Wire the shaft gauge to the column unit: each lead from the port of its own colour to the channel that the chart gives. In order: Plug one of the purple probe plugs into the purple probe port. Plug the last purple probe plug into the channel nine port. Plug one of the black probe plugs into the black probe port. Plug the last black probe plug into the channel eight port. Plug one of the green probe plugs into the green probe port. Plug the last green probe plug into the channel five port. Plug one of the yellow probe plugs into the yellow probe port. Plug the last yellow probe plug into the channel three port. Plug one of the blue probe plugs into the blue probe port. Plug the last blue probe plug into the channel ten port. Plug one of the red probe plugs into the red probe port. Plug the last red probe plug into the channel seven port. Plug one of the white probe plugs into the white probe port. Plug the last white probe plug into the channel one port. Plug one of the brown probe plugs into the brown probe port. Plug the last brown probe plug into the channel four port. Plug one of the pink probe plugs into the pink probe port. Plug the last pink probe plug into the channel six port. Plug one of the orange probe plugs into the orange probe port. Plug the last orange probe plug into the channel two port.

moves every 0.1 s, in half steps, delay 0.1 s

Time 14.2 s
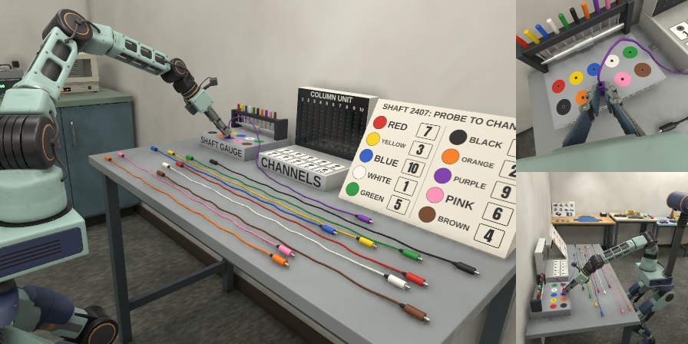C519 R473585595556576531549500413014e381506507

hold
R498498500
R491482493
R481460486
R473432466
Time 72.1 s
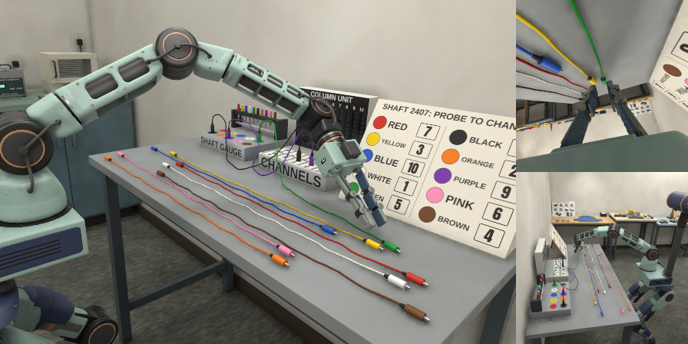C519 R564594433537565433588500548024e457517473

R522528478
R509520491
R506508496
R508504503
R506504504
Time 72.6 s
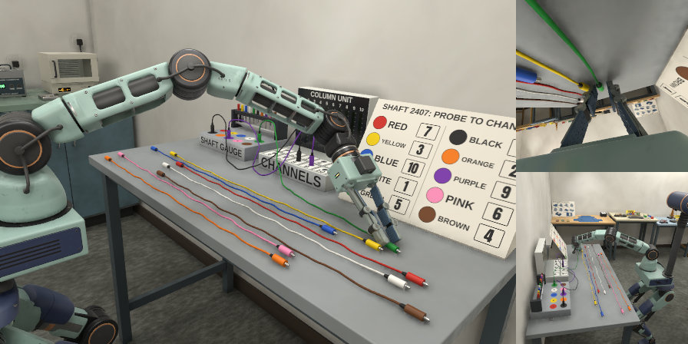C519 R570599428535564431589500545024e463526469

R502506502
R500506500
R500508500
hold
hold
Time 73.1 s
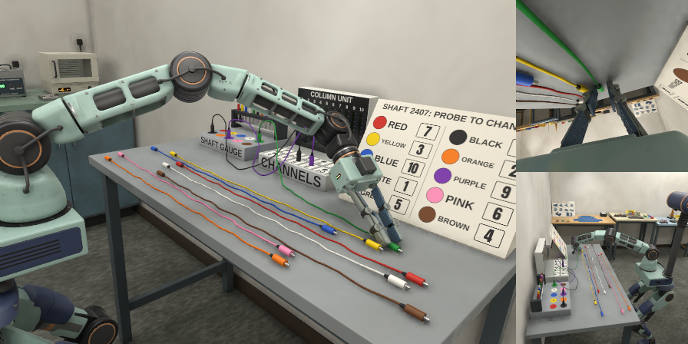C519 R570600428535564431589500546024e463527469

hold
R500508500502500502476
hold
hold
hold
hold
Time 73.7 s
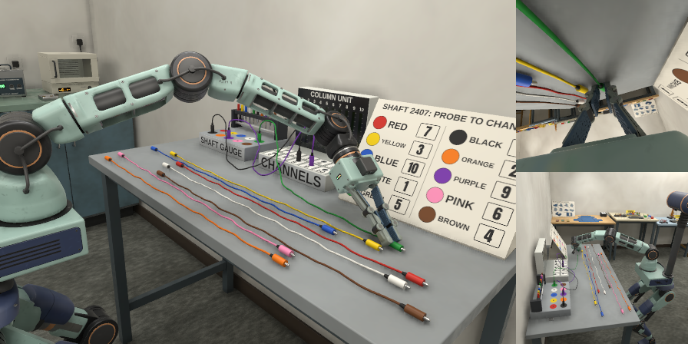C519 R571600428535564432589500546013e463527469

hold
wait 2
R494488502
R491464507
R491424517502500500500
R486398525506504498500
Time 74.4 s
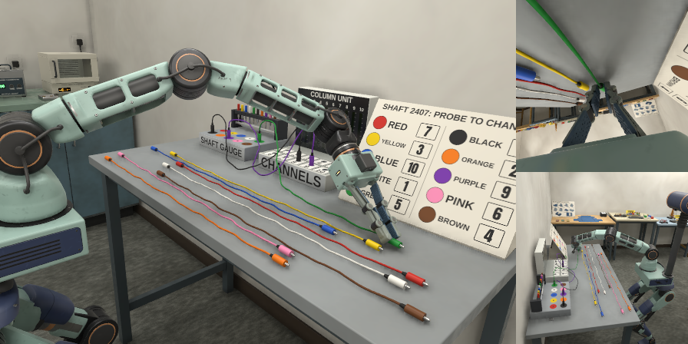C519 R570597429535564432589500546013e462525469

R477390534518512497500
R472394544530518498500
R468410552538522497500
R463432557544526496500
R459452565547528494500
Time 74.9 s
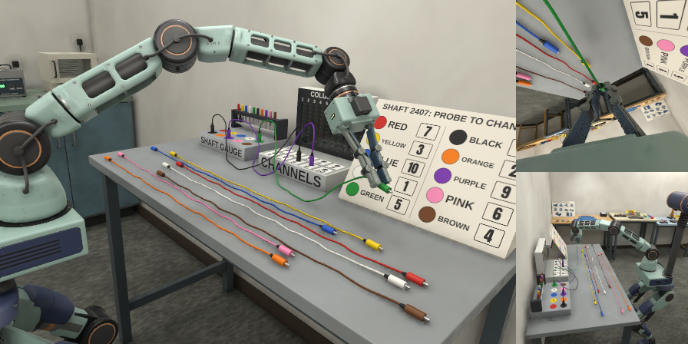C519 R563569439529577443593490534013e457510464

R456466569546526496500
R454480573546526496500
R454490573548528496500
R456496575546526496500
R462500577547526494500
